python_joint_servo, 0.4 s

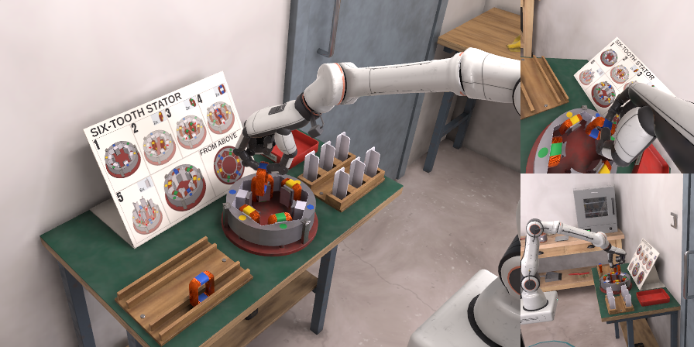R joints -9 9 106 19 36 -51, 653 168 146, 4 3 -100, 86 51 5, 5, tips 25 46 154, 27 82 156, 9 64 89, -14 60 80, -31 60 72. Torso joints 388. Base. Camera -103 924 961, 56 -56 -61, -68 -73 4
arm.servo_j([-0.154, 0.154, 1.843, 0.333, 0.620, -0.886])
arm.gripper.move(0.005)
arm.move_thumb(0.025, 0.046, 0.154)
arm.move_index(0.027, 0.082, 0.156)
arm.move_middle(0.009, 0.064, 0.089)
arm.move_ring(-0.014, 0.060, 0.080)
arm.move_little(-0.031, 0.060, 0.072)
torso.move(0.388)
base.move(0.000, 0.000, 0.000)

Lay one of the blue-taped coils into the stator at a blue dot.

arm.servo_j([-0.159, 0.172, 1.849, 0.327, 0.602, -0.877])
arm.gripper.move(0.000)
arm.move_thumb(0.027, 0.061, 0.148)
arm.move_index(0.029, 0.068, 0.149)
arm.move_ring(-0.014, 0.060, 0.079)
arm.move_little(-0.030, 0.059, 0.073)
